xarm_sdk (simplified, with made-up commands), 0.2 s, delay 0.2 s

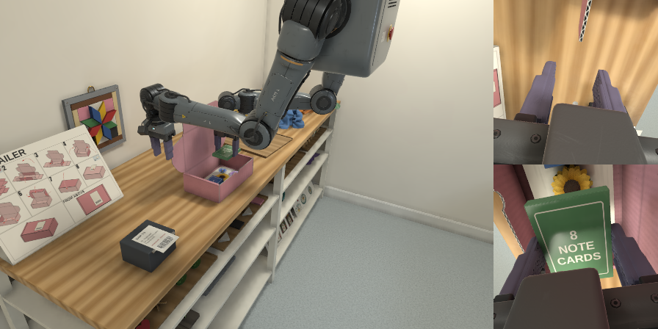R 439 -48 967, 0 0 -100, 100 0 0, 72. L 521 235 1050, 0 -9 -100, -100 0 0, 44. Base. Camera -234 1028 1586, 42 -78 -47, -87 -49 3
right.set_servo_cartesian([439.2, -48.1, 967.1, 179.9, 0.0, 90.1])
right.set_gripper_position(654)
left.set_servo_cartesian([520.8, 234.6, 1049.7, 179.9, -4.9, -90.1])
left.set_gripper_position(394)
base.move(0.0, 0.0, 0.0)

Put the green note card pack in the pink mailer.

right.set_servo_cartesian([438.8, -48.1, 907.3, 179.9, 0.0, 90.1])
right.set_gripper_position(564)
left.set_servo_cartesian([520.7, 234.5, 1049.6, 179.9, -4.9, -90.1])
base.move(0.1, -0.1, 0.0)
